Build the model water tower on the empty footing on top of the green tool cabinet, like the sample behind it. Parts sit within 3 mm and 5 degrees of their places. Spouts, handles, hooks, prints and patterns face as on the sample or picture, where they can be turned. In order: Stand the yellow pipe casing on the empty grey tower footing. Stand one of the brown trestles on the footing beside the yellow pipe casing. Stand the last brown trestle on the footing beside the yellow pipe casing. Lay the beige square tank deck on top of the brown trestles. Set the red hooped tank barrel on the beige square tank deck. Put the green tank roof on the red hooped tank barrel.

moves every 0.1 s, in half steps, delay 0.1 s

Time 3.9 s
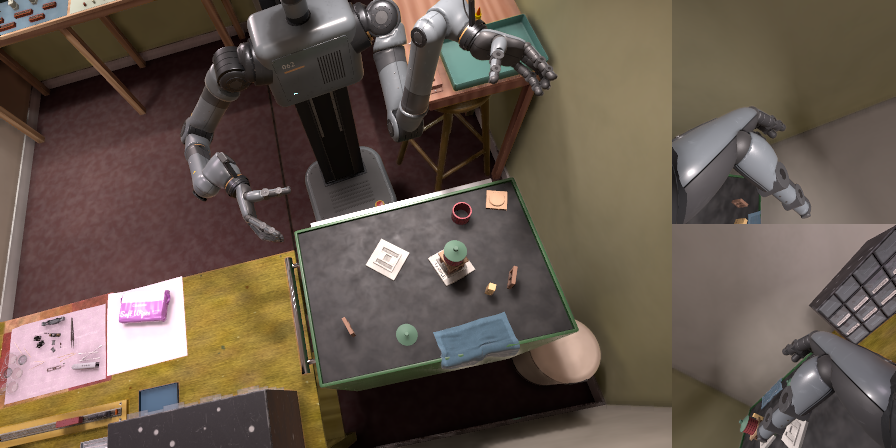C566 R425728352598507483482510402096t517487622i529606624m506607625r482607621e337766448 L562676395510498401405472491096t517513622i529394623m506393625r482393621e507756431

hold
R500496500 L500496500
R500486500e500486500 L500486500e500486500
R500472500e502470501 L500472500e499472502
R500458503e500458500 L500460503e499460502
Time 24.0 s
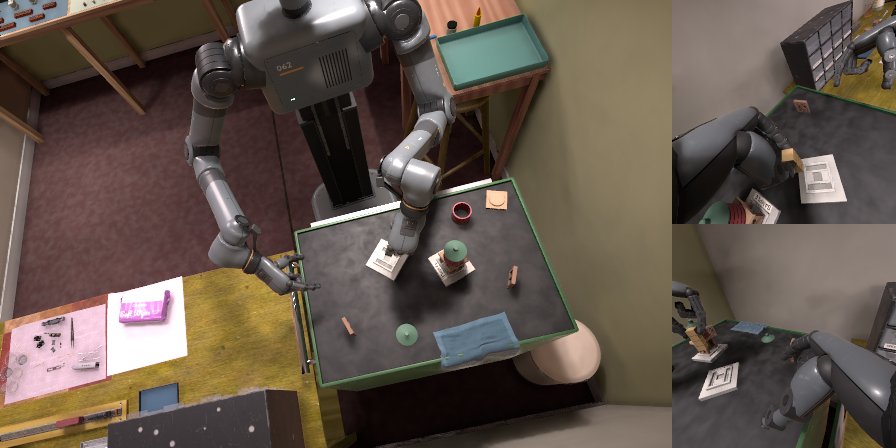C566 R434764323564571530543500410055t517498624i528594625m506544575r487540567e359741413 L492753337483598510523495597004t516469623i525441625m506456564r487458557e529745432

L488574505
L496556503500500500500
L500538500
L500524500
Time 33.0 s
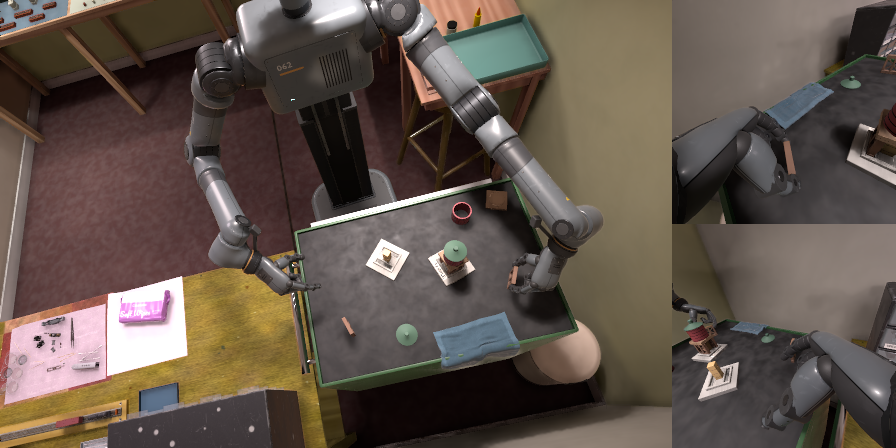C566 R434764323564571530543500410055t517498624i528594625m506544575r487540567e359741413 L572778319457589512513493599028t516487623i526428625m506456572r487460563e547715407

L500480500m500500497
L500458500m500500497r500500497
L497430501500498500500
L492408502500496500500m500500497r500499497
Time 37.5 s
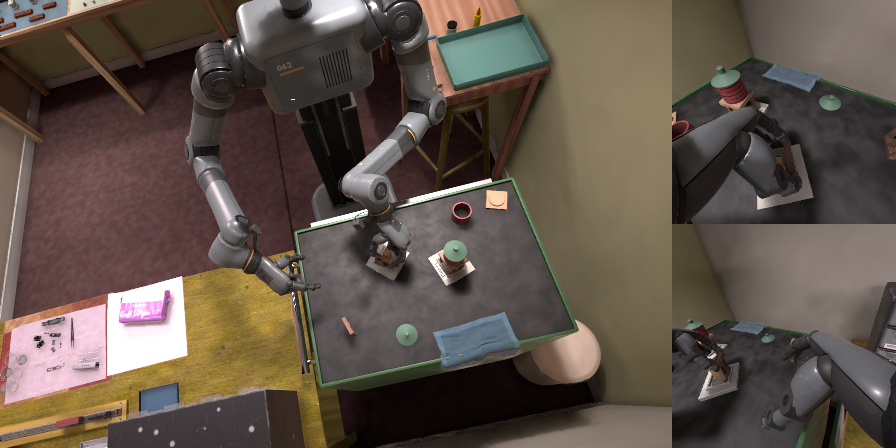C566 R434764323564571530543500410055t517498624i528594625m506544575r487540567e359741413 L488773335465588468410478537029t517487624i526428625m506455564r486457556e522749438

L503502499
L499502502496500495500
L495502504494500490500
L493504505492500486500
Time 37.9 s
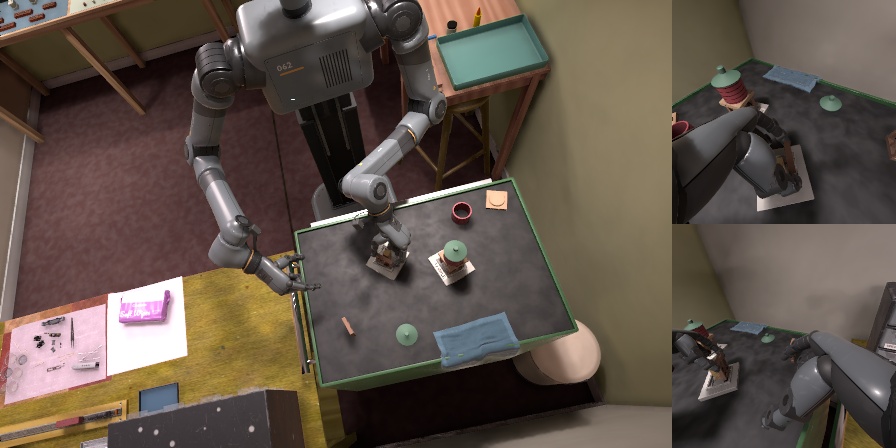C566 R435764323564571530543500410055t517498624i528594625m506544575r487540567e359741413 L488773335467588466409481538029t517487624i526428625m506455564r486457556e522749439

L491504504492500486500
hold
hold
hold
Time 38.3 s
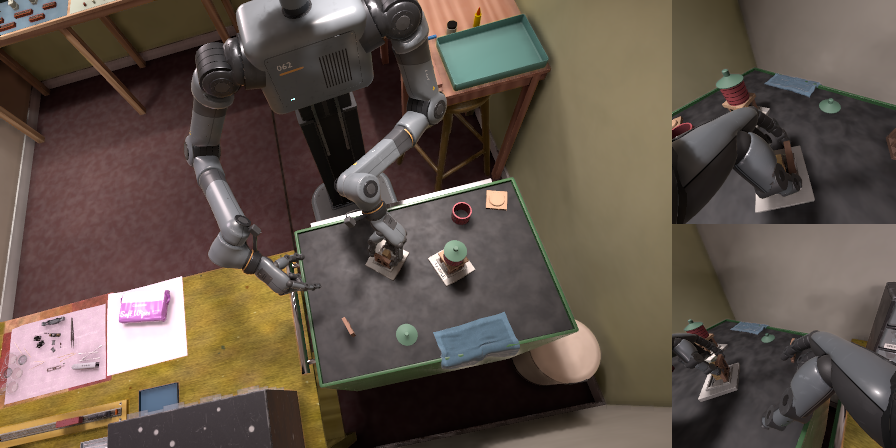C566 R434764323564571530543500410055t517498624i528594625m506544575r487540567e359741413 L487774336474589462408489538029t517487624i526428625m506455564r486457556e522749439

L499504502
L499508502
hold
L500502500
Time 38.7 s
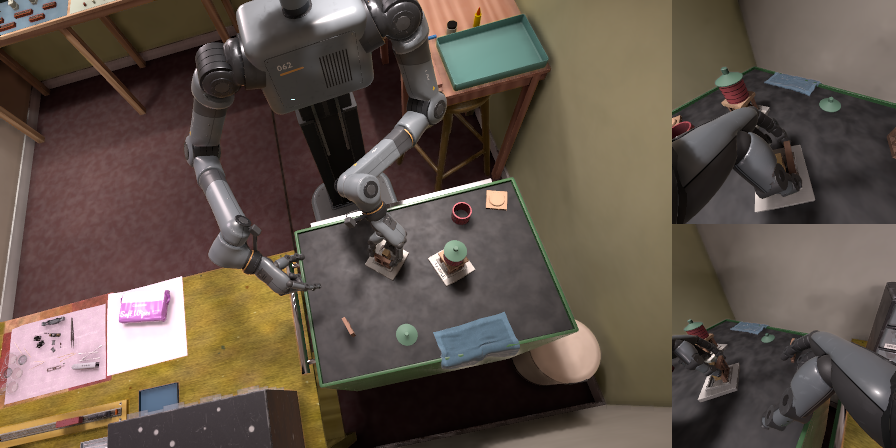C566 R434764323564571530543500410055t517498624i528594625m506544575r487540567e359741413 L487775336474589463408489538029t517487624i526428625m506455564r486457556e522749439

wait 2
L500498500t500491499i499508498
Lt500497500i500503500
L500498500t500501500i500499500
Lt501502500i500499500
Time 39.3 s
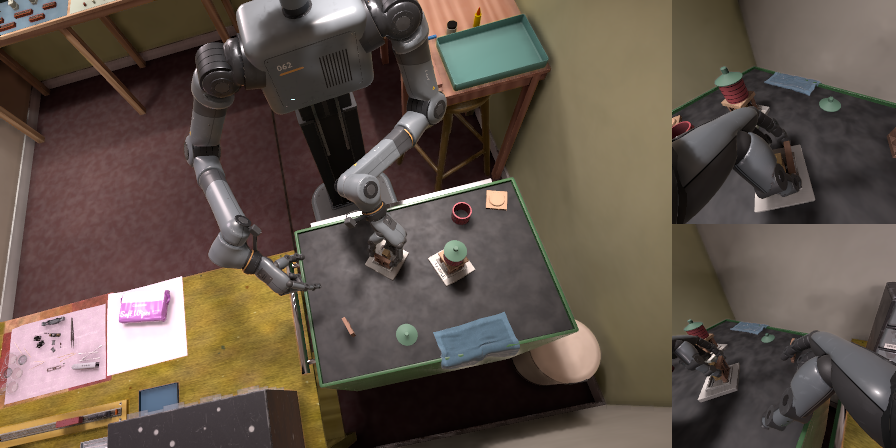C566 R434764323564571530543500410055t517498624i528594625m506544575r487540567e359741413 L487775336474589462408489538029t516487623i526427625m506455564r486457556e522749439

Lt501502500i500498500
Lt500502500i500498500
Lt500505500i501493500m500500502r500501502
Lt500510500i501487500m500501505r500501505
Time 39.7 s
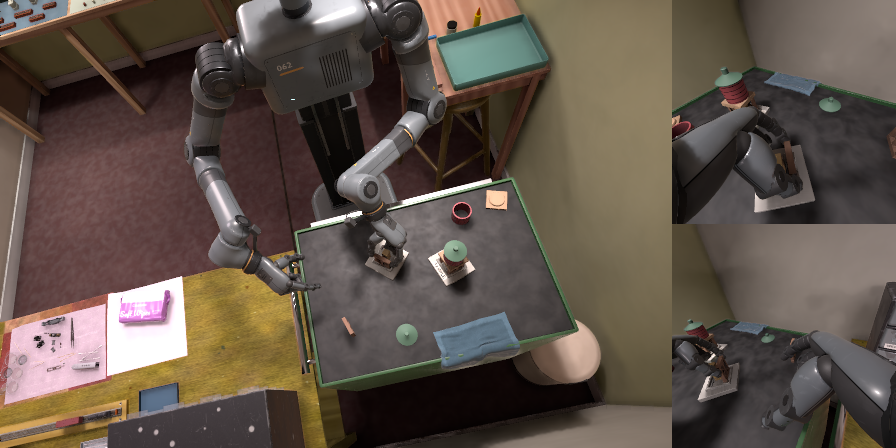C566 R434764323564571530543500410055t517498624i528594625m506544575r487540567e359741413 L487775336474589462408489538033t517489624i526425625m506455564r486457556e522749439

Lt500512500i501485500m500500506r500501505
Lt500507500i501489500m500500506r500501505
Lt500502500m500500506r500501505
Lr500501505
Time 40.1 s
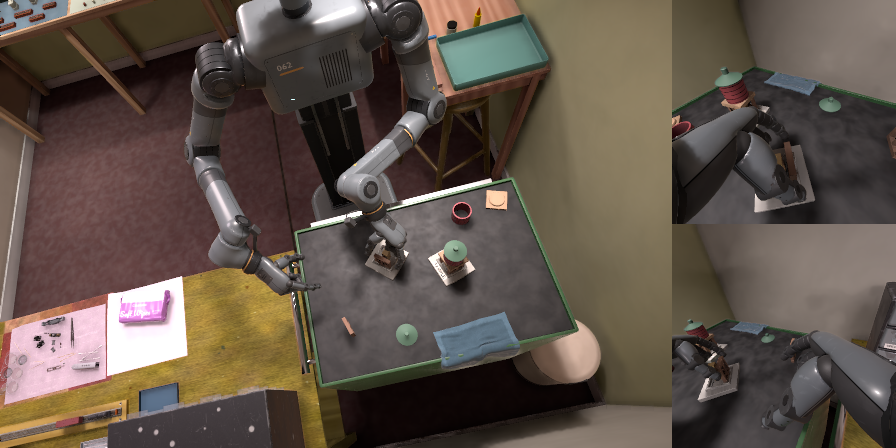C566 R434764323564571530543500410055t517498624i528594625m506544575r487540567e359741413 L487775336474589462408489538052t517501624i528409625m506456571r487459562e522749439

Lm500500503r500501504
hold
Lm500500501
hold
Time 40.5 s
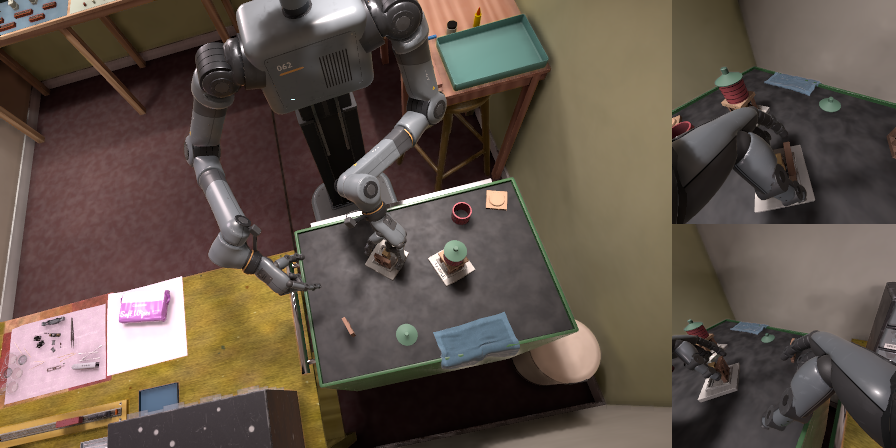C566 R434764323564571530543500410055t517498624i528594625m506544575r487540567e359741413 L487775336474589462408489538051t517500624i528409625m506456574r487460566e522749439

hold
hold
hold
L499482497498502499500t500501500i500499500
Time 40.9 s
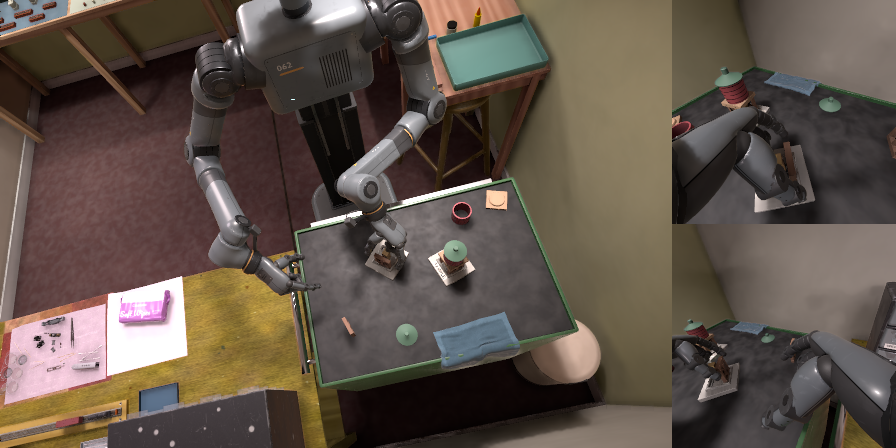C566 R434764323564571530543500410055t517498624i528594625m506544575r487540567e359741413 L487775336474589462408489538051t517500624i528409625m506456575r487460566e522749439

L495466488497506501500
L483464464493514505500i500499500e506490472
L470470438490522510500e507486458
L464480419487526511500
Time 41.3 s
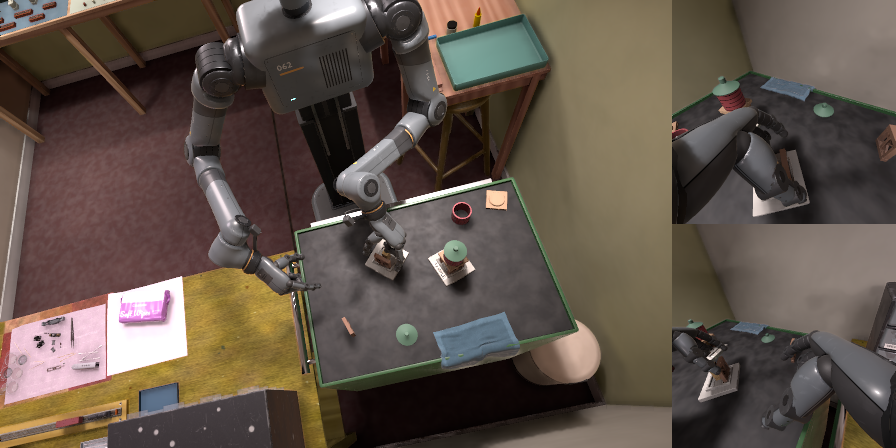C566 R434764323564571530543500410055t517498624i528594625m506544575r487540567e359741413 L485769333471588462410489543052t517501624i528408625m506456575r487460566e523748436

L461490413486528513500
L459498412486530513500
L458502413486530513500
L459506412484528512500e495474447
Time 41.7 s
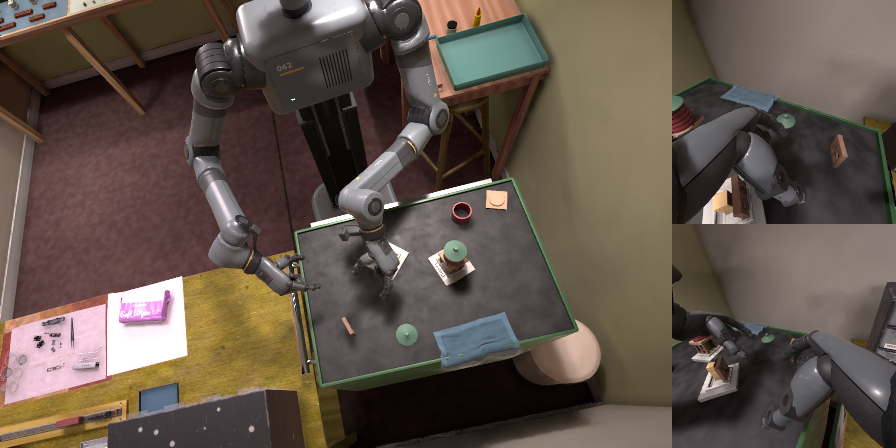C566 R434764323564571530543500410055t517498624i528594625m506544575r487540567e359741413 L476767315455581462422486561052t517501624i528408625m506456575r487460566e522744426

L460510414483528514500e502466442
L467512427487524511500e507464445
L475514445491518509500e501470457
L482516465494512506500e496482473
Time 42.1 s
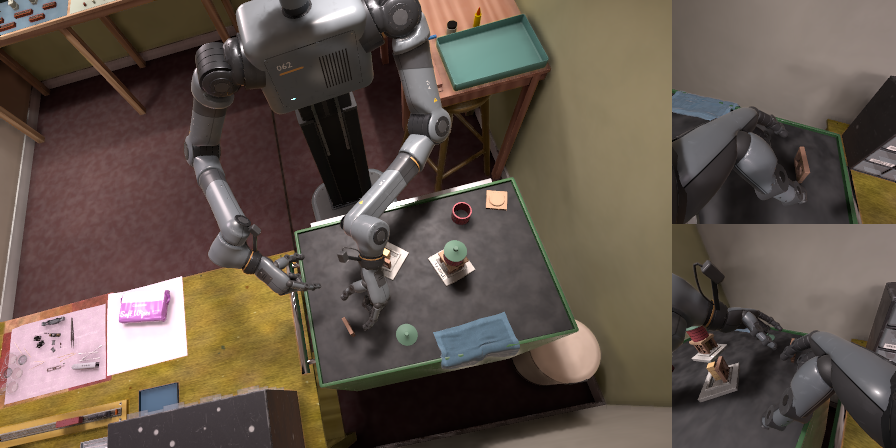C566 R434764323564571530543500410055t517498624i528594625m506544575r487540567e359741413 L467768297442573464437487577052t517501624i528408625m506456575r487460566e522738414

L489516483e498488483
L497510494497502501500e502494492
hold
L500500500
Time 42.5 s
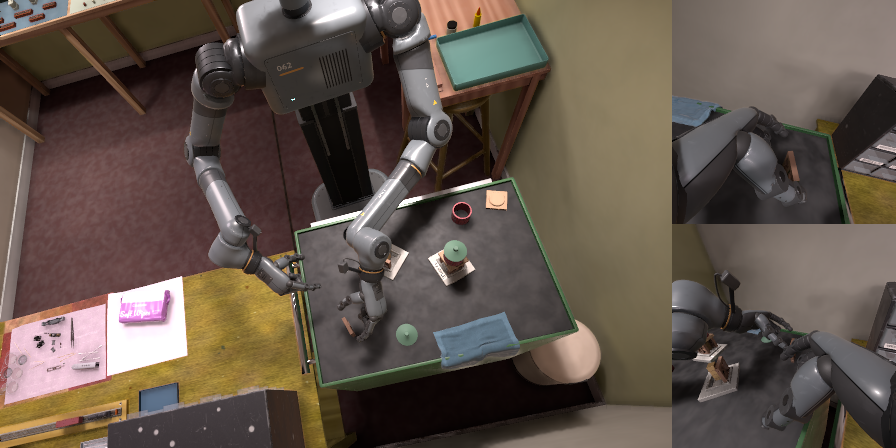C566 R434764323564571530543500410055t517498624i528594625m506544575r487540567e359741413 L465771292438570466442488581052t517501624i528408625m506456575r487460566e522735409

hold
L498502499t500497500i500502500
L496512500t500495500i500504500
L492520498
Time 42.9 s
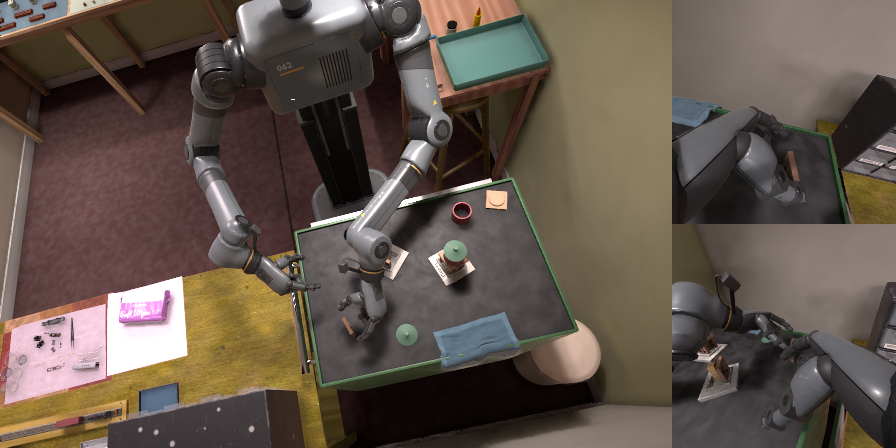C566 R434764323564571530543500410055t517498624i528594625m506544575r487540567e359741413 L465771292438570465442488581051t517499624i528409625m506456575r487460566e522735409

L491528495502498501500t500495500i500504500
L491528495t500496500i500504500
L491524495t500496500i500504500
L495520497t500496500i500504500
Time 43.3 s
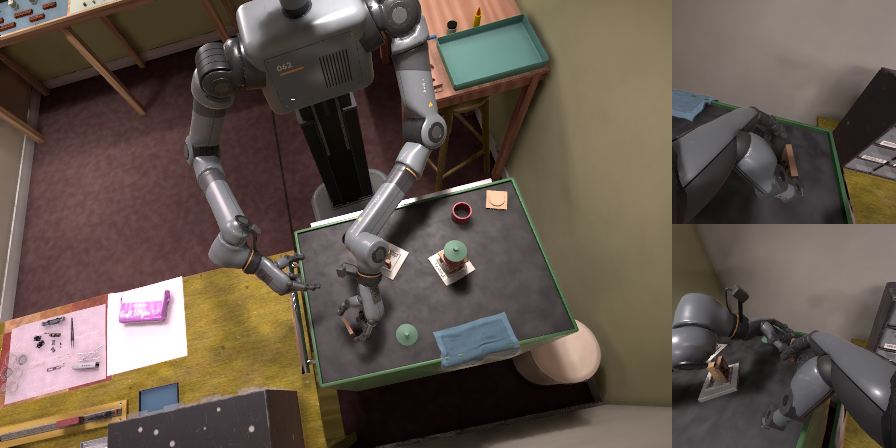C566 R434764323564571530543500410055t517498624i528594625m506544575r487540567e359741413 L463778291438570466441487580042t517493624i527414625m506456575r487460566e517735409

L497510501i500504500
Lt500497500i500504500
L500500500t500497500i500505500
Li500505500
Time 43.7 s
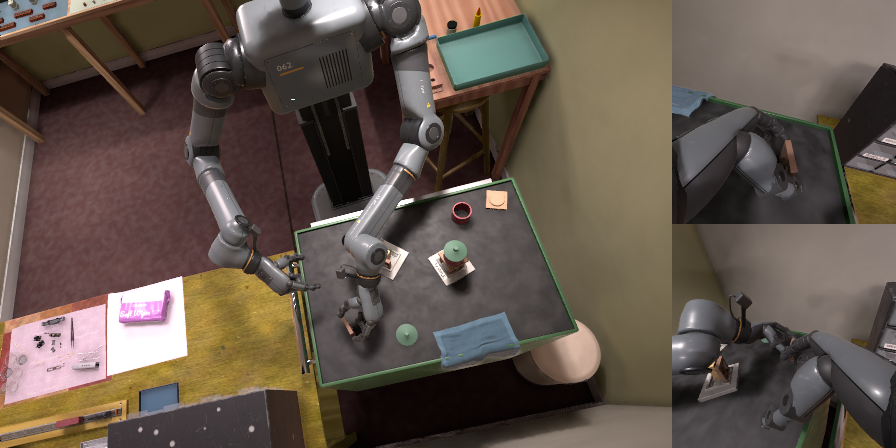C566 R434764323564571530543500410055t517498624i528594625m506544575r487540567e359741413 L462779291438570465441487580036t517490624i527419625m506456575r487460566e516735409

Lt500497500i500505500
Lt500497500i500505500
Lt500497500i500505500
Lt500496500i500506500
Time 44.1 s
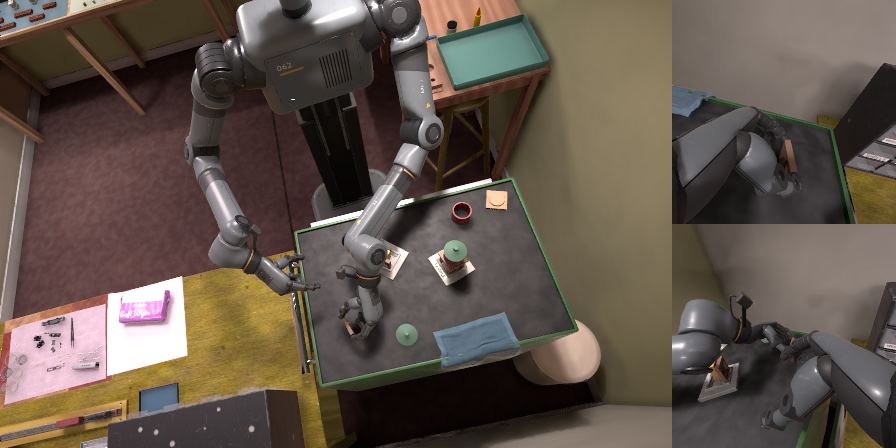C566 R434764323564571530543500410055t517498624i528594625m506544575r487540567e359741413 L462779291438570465441487580031t517487624i526424625m506456575r487460566e516735409

Lt500499500i500502500
Lt500495500i500505499m500500499r500500499
Lt500491499i499508498m500500497r500500497
Lt500489499i499510498
Lt501489499m500500497r500500497
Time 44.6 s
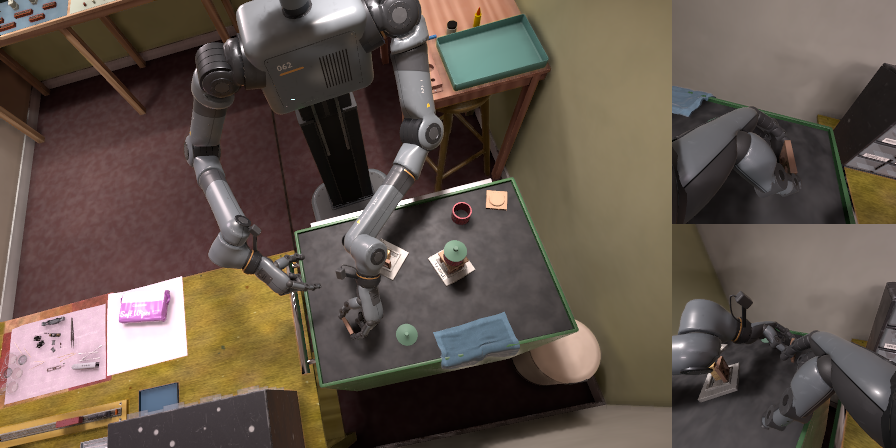C566 R434764323564571530543500410055t517498624i528594625m506544575r487540567e359741413 L462779291438570465441487580029t517487624i526427625m506456574r487460565e516735409

Lt502488499i499511498m500500497r500500497
L502496501m500500497r500500497
L500480500m500500497r500500497
L502460496
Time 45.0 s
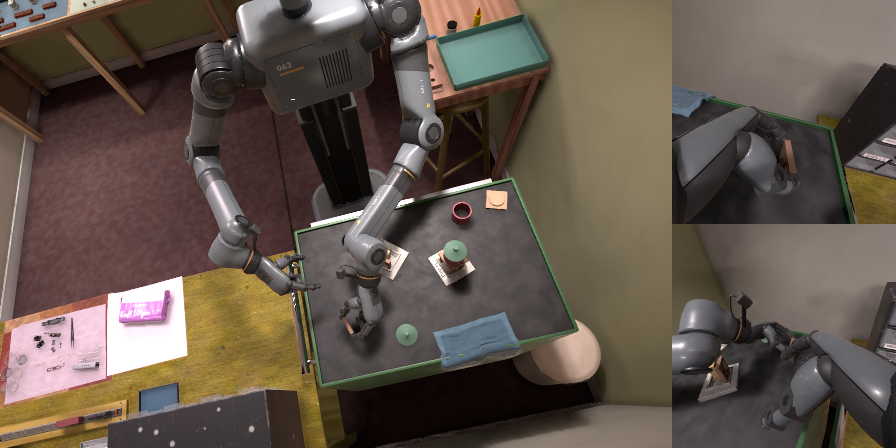C566 R434764323564571530543500410055t517498624i528594625m506544575r487540567e359741413 L462779291438570465441487580028t516486624i526427625m506456570r487460562e516735409

L510436485499494502500m500500497r500499497e516484484
L519420478501486503500e526470473
L534420491504476505500e530476482
L547430514506470506500m500500497r500499498e521500507
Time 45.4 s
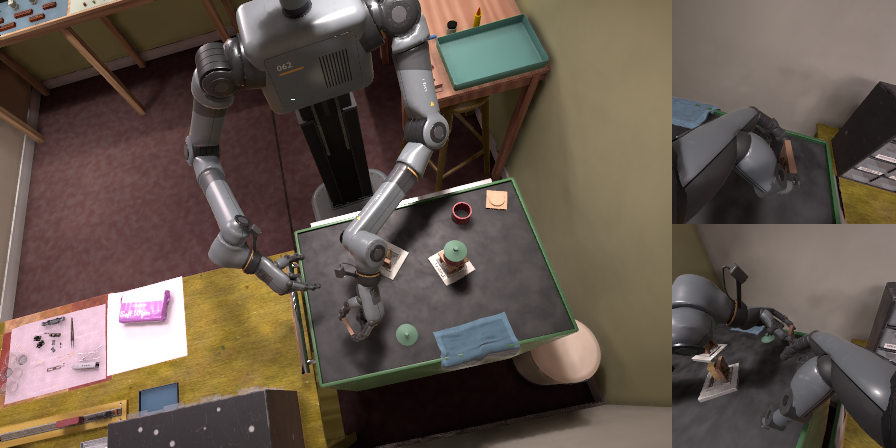C566 R434764323564571530543500410055t517498624i528594625m506544575r487540567e359741413 L465764288439570461436486576028t516485624i526427625m506456566r487459558e522731405

L554446548506470506500e521524537
L552462576504472505500e528536557
L550476591505476503500e534538567
L545486597504480502500e531534572
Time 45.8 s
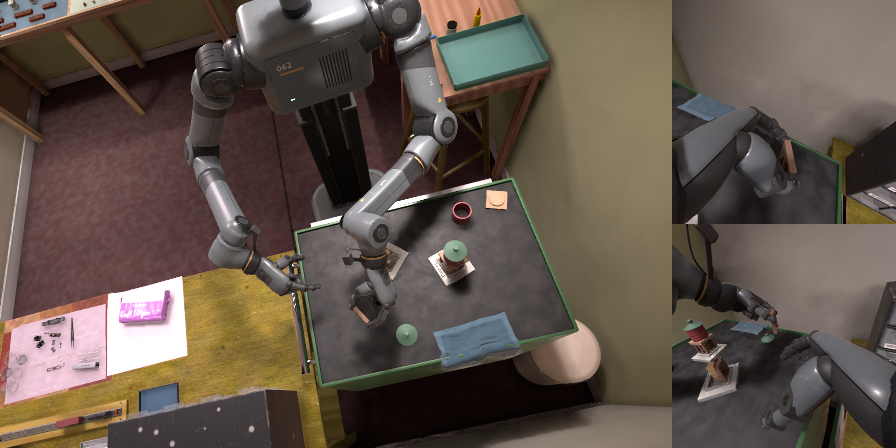C566 R434764323564571530543500410055t517498624i528594625m506544575r487540567e359741413 L475754296445569453423481562028t516485624i526427625m506456564r487458557e526735412

L540492597504484502500e529530577
L538496598503486504500e527526581
L537498600503486504500e526524582
L535500603504488502500e524520586
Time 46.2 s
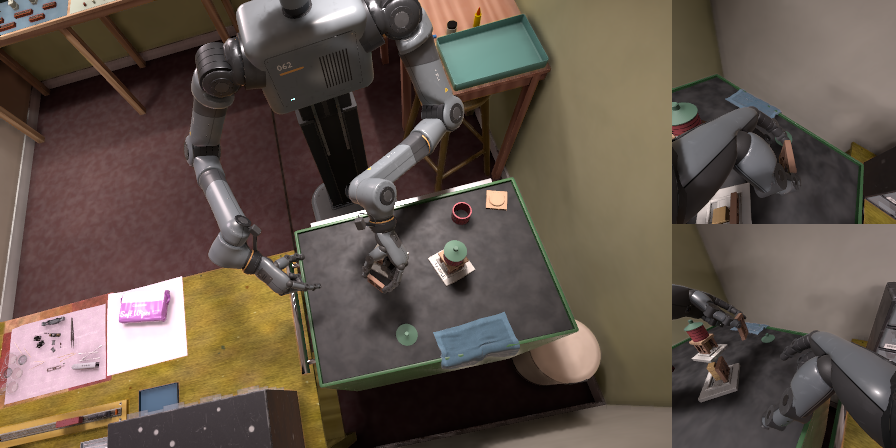C566 R434764323564571530543500410055t517498624i528594625m506544575r487540567e359741413 L484752316450569447417478551028t516485624i526427625m506456564r487458556e532742428

L532504604504488502500e522514589
L529512600504490502500e520508593
L522536580502492501500e515504586
L514556558502494501500e508500573
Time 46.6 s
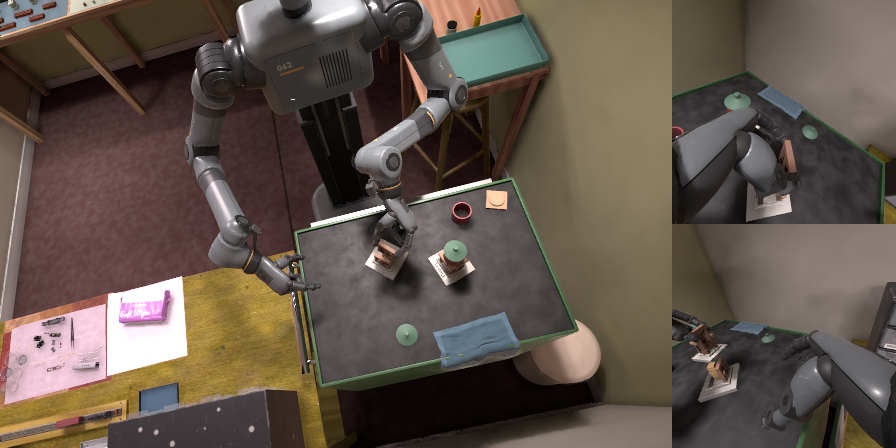C566 R434764323564571530543500410055t517498624i528594625m506544575r487540567e359741413 L492753340454569444413476542028t516485624i526427625m506456564r487458556e538745451

L503566527t503489499m500499500r500499500e500500546
L496564503e494502519
L495552493e493504505
L497536494e495504502
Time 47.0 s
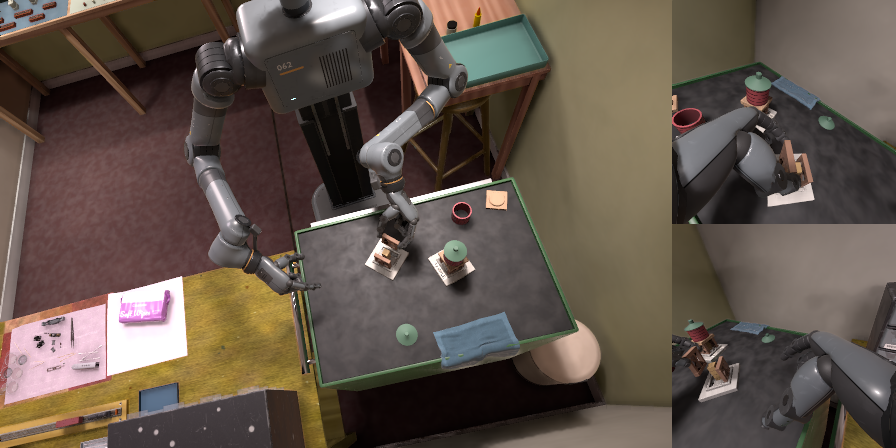C566 R435764323564571530543500410055t517498624i528594625m506544575r487540567e359741413 L493765345455569443412475540028t517486624i526427625m506455564r486457556e538745457

L496522498e496502500
L497514501
L500510500
L500506500
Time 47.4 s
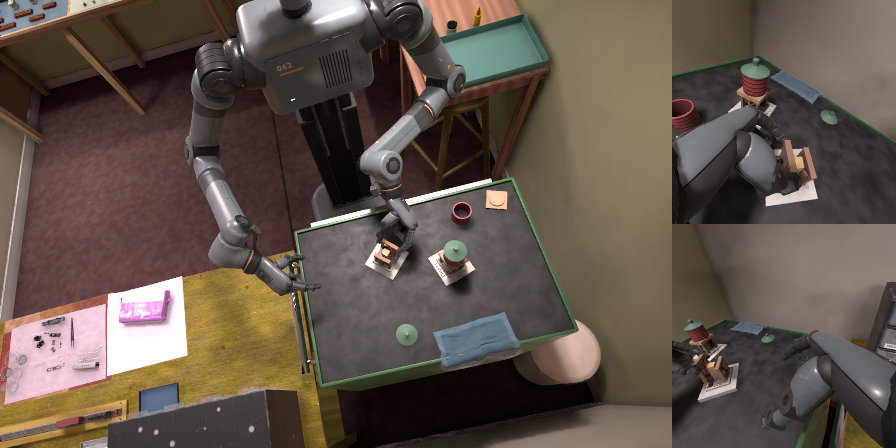C566 R434764323564571530543500410055t517498624i528594625m506544575r487540567e359741413 L492771344455569444412475540028t517486624i526427625m506455564r486457556e537746458

hold
hold
L500506500500502496500
L500510500
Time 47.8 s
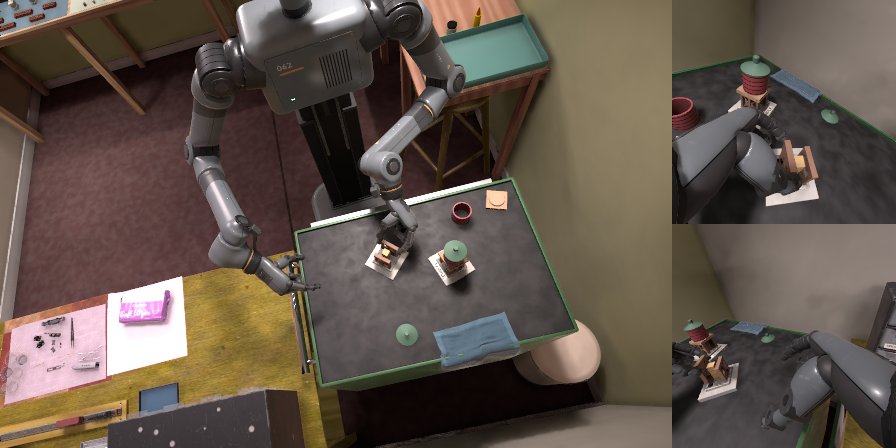C566 R434764323564571530543500410055t517498624i528594625m506544575r487540567e359741413 L492772344455569444412475540028t517486624i526427625m506455564r486457556e537746458

L500510500500502496500
L500508500
L501506498
L503506499
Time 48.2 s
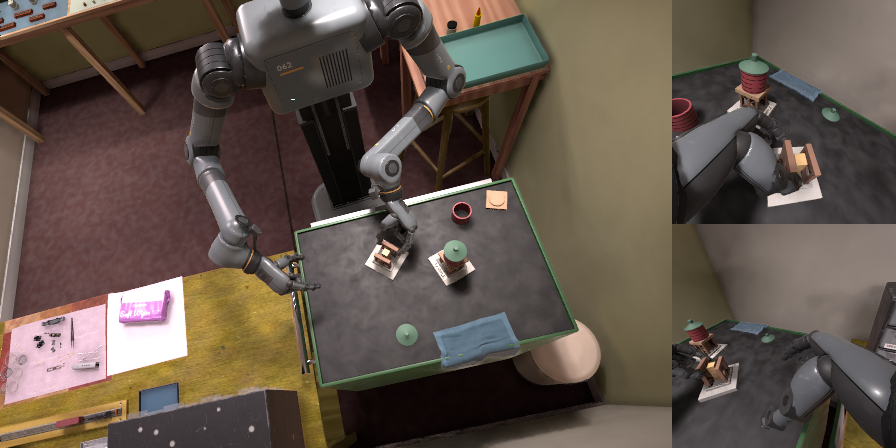C566 R434764323564571530543500410055t517498624i528594625m506544575r487540567e359741413 L492774344456571444412478541028t517486624i526427625m506455564r486457556e537746457

L503504499
L503502499
L500502500497500496500
L496502503494500490500
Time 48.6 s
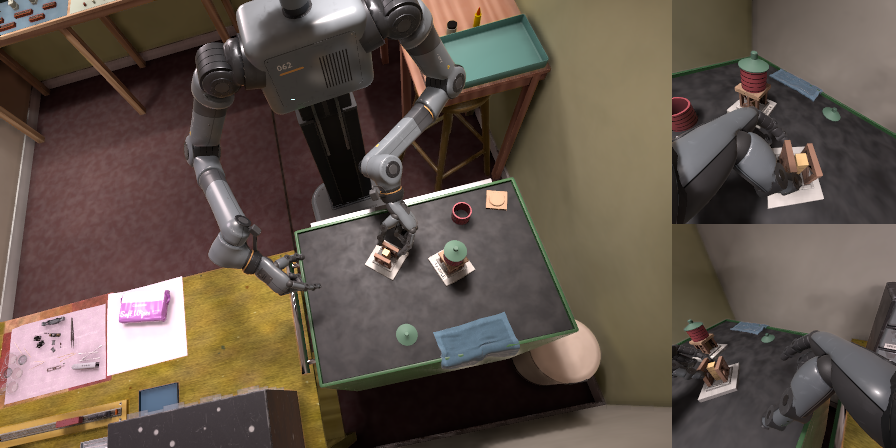C566 R434764323564571530543500410055t517498624i528594625m506544575r487540567e359741413 L492775344456571444412478541028t517486624i526427625m506455564r486457556e537746458

L493504505492500486500
L492504507492500486500
hold
L497502501
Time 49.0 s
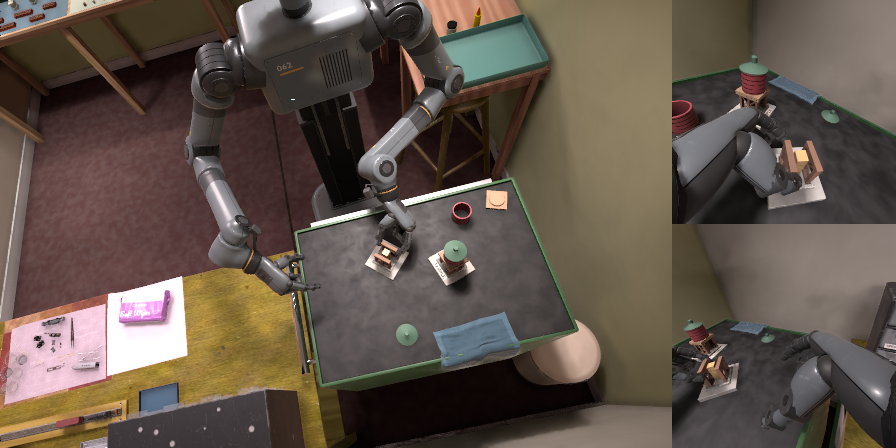C566 R434764323564571530543500410055t517498624i528594625m506544575r487540567e359741413 L491775344462571441410488542028t517486624i526427625m506455564r486457556e536746458

hold
hold
L500504500
L499506502
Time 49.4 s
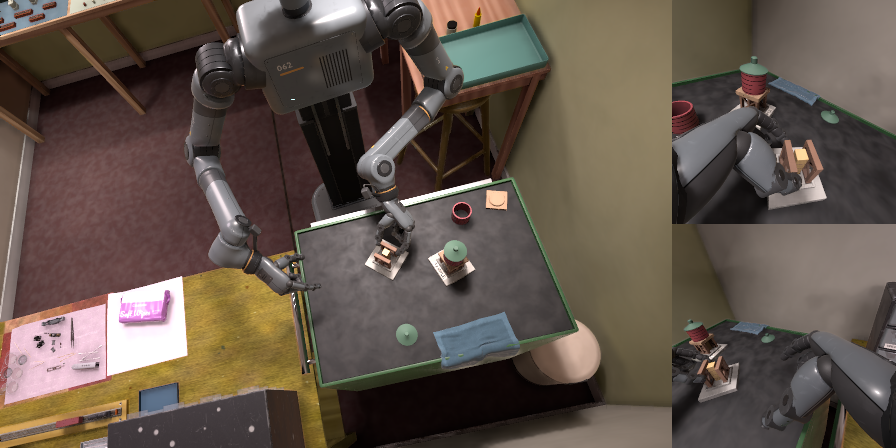C566 R434764323564571530543500410055t517498624i528594625m506544575r487540567e359741413 L491776344463571440410489542028t517486624i526427625m506455564r486457556e536746458

L499506502
hold
L500502500
hold
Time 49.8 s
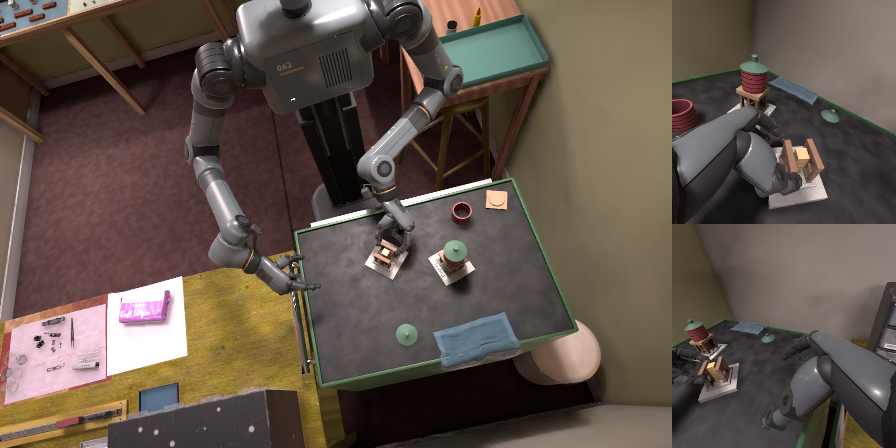C566 R434764323564571530543500410055t517498624i528594625m506544575r487540567e359741413 L491776344463571440410489542028t518486624i526427625m506455564r486457556e535746458

Lt500491499i499508499
L500500500t500497500i500503500
Lt500501500i500499500
Lt500502500i500499500
Lt500502500i500498500
Lt500502500i500498500
Lt500505500i501493500m500500502r500501502
L500498500t500510500i501488500m500501505r500501505
Lt500512500i502485500m500502507r500503506
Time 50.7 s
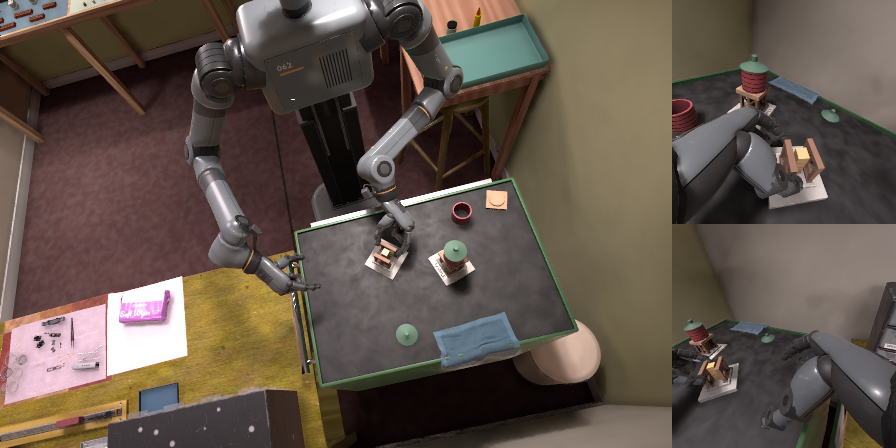C566 R434764323564571530543500410055t517498624i528594625m506544575r487540567e359741413 L491776344463571440410488542036t517490624i526421625m506455565r487458557e535746458

Lt500508500m500501508r500502506
Lt500503500r500501505
L500496500t500498500i500502500m500499504r500500504
L501480503i500502500e508496498
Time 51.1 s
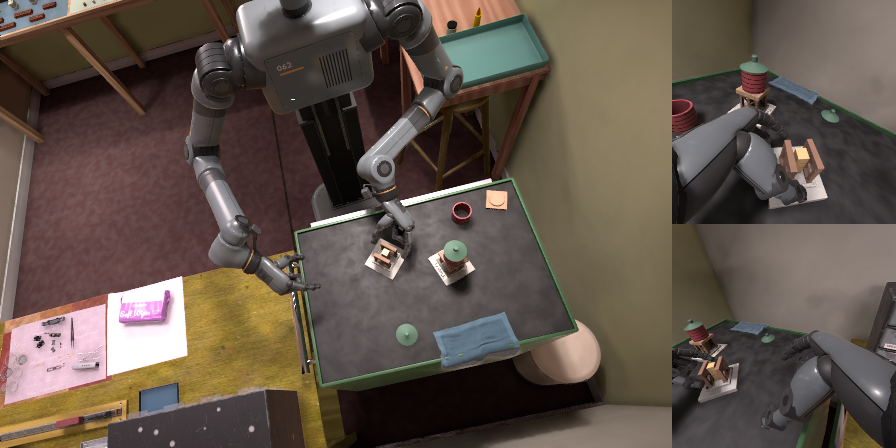C566 R434764323564571530543500410055t517498624i528594625m506544575r487540567e359741413 L491776344463571440410488542051t517500624i528408625m506457573r487460564e535746458

L504458505t500494500i500506500m500500499r500499500e513494498
L513432505t500497500i500502500m500500501r500500501e515492494
L522412501i500502500e516492491
L539408492i500499500e521490482
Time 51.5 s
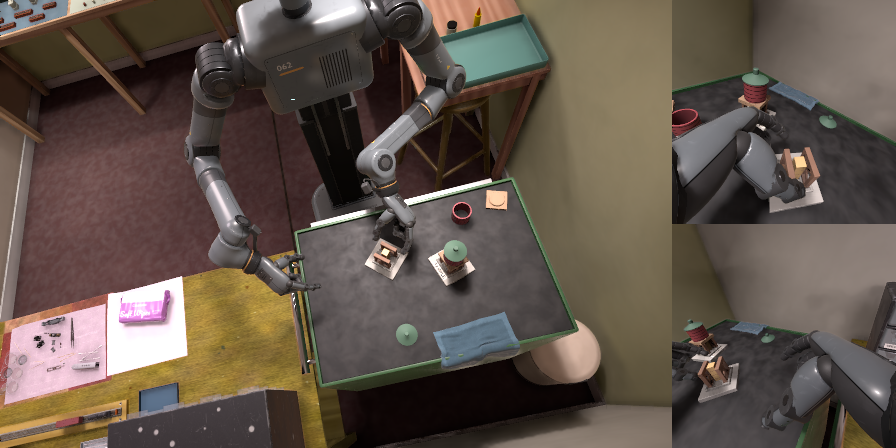C566 R434764323564571530543500410055t517498624i528594625m506544575r487540567e359741413 L492768345463571440410488542044t517495624i527413625m506456574r487459566e538745458

L556414481501498498500e527486476
L574430472504498497500e530480473
L588450468508496498500e533476477
L598470476512494495500e534476484
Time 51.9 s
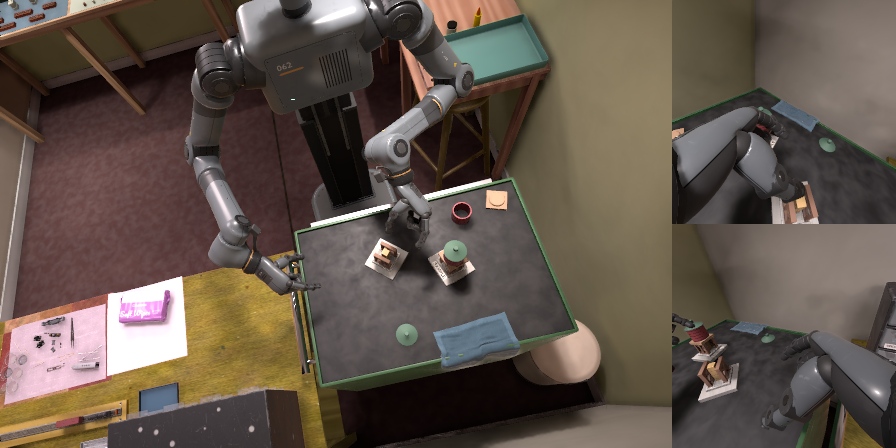C566 R434764323564571530543500410055t517498624i528594625m506544575r487540567e359741413 L506749341464573441410488541045t517495624i527412625m506456575r487460567e545741452

L603484486513492493500e533476493
L606498501517490493500e532476504
L603506515521488491500e531476510
L596516532524486490500e526478519
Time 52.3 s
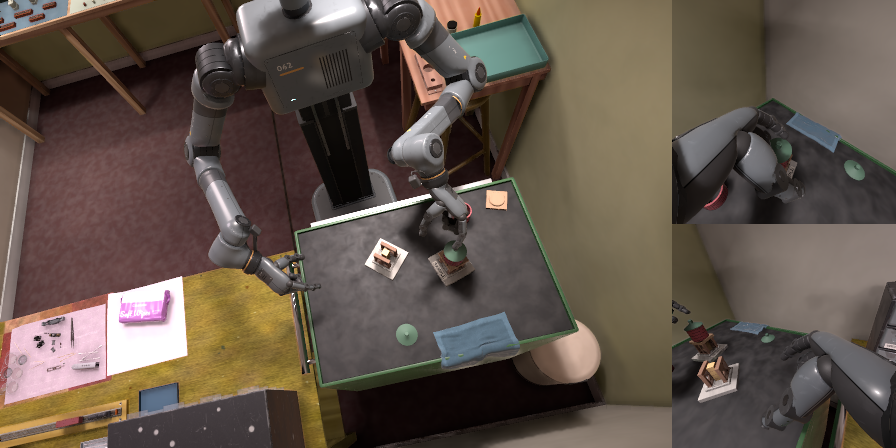C566 R434764323564571530543500410055t517498624i528594625m506544575r487540567e359741413 L528746339470580448407488534045t517495624i527412625m506456575r487460567e552736453

L590522547526484489500e524478527
L582528558526484489500e521480532
L575530564526486489500e518482535
L569534570527486488500e514482537
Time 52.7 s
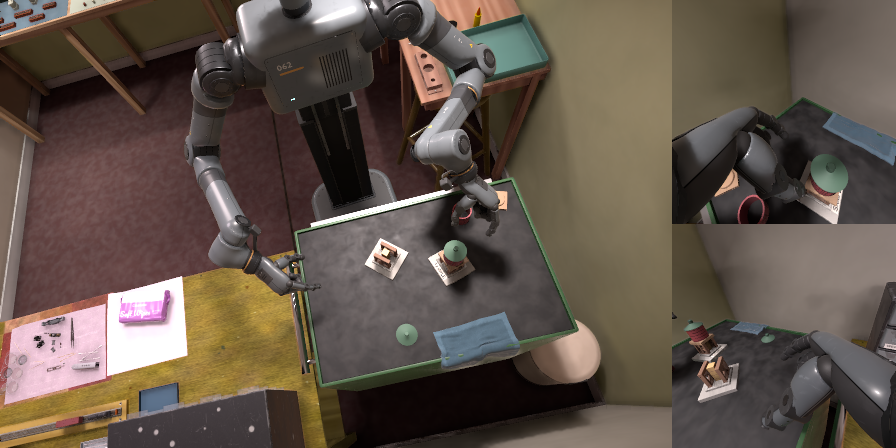C566 R434764323564571530543500410055t517498624i528594625m506544575r487540567e359741413 L547752350482591462403490522045t517495624i527412625m506456575r487460567e556731460

L562538575529484489500e511482538
L555542578528484490500e510484540
L551546578526486489500
L546554575525486488500
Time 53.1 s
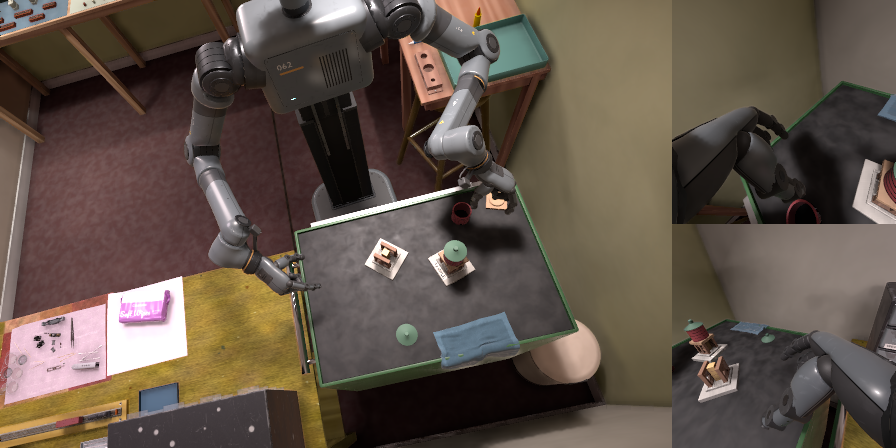C566 R435764323564571530543500410055t517498624i528594625m506544575r487540567e359741413 L559759365491597477401493511045t517495624i527412625m506456575r487460567e558728466

L540560572524488490500
L528564554517492493500
L517560532511494497500e497498514
L507548515505496498500
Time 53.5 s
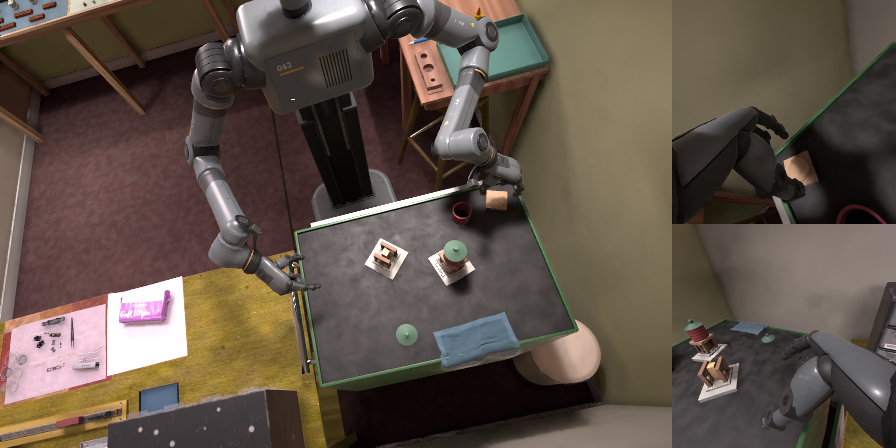C566 R435764323564571530543500410055t517498624i528594625m506544575r487540567e359741413 L568772380499600492400499502045t517495624i527412625m506456575r487460567e558727474

L502534505
L500518500
hold
hold
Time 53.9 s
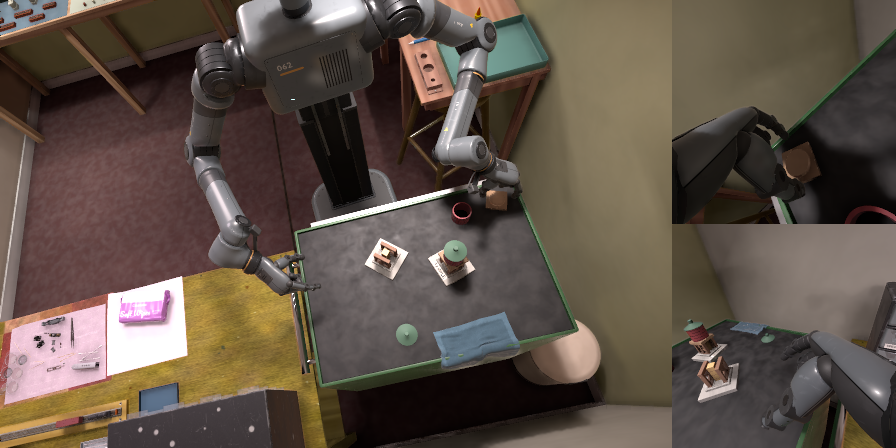C566 R434764323564571530543500410055t517498624i528594625m506544575r487540567e359741413 L569780382500600495400500500045t517495624i527412625m506456575r487460567e557727475

hold
L499512502
L500524504
L500532504
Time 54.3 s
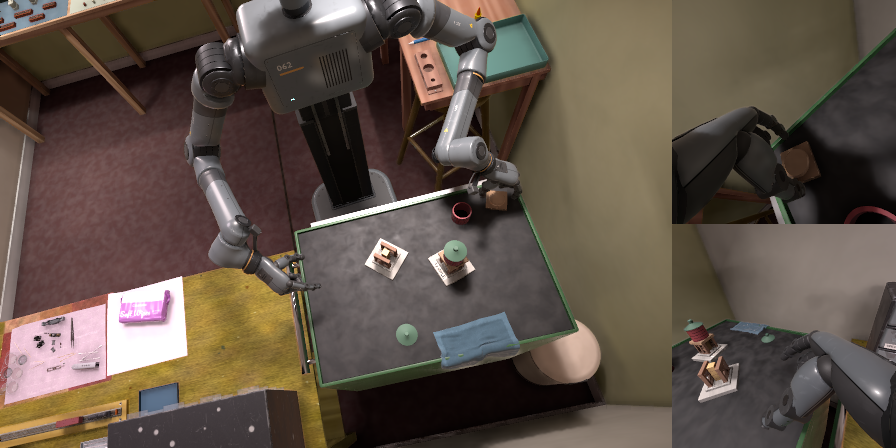C566 R434764323564571530543500410055t517498624i528594625m506544575r487540567e359741413 L569782382499600495400499500045t517495624i527412625m506456575r487460567e557728475

L501532503500502500500
L502528501
L502520501
L500510500
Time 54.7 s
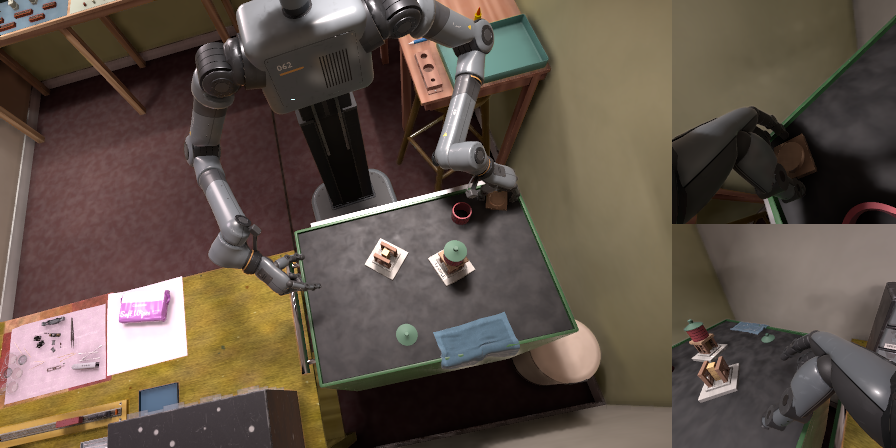C566 R434764323564571530543500410055t517498624i528594625m506544575r487540567e359741413 L570787382499600495400500501045t517495624i527412625m506456575r487460567e556729475

Lt499500500
Lt500499500i500502500
Lt500495500i500507500m500500497r500500498
Lt500491500i499510500r500500497
L500504500t500490500i499510500m500500497
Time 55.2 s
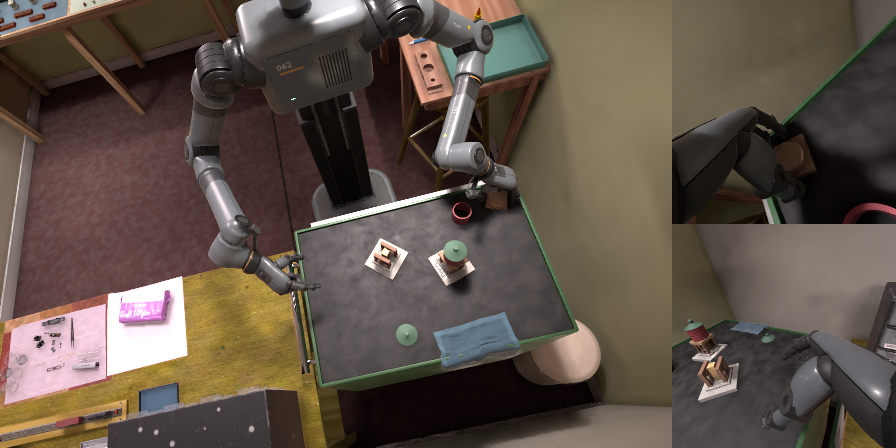C566 R434764323564571530543500410055t517498624i528594625m506544575r487540567e359741413 L570787382500600494400500501043t517494624i527413625m506456574r487460566e555729475

L500502500t500490500i499510500m500500497r500500497
L500502500t500491499i499510499m500500497r500500497
Lt500491499i499510499m500500497
Lt501491499m500500497r500500497
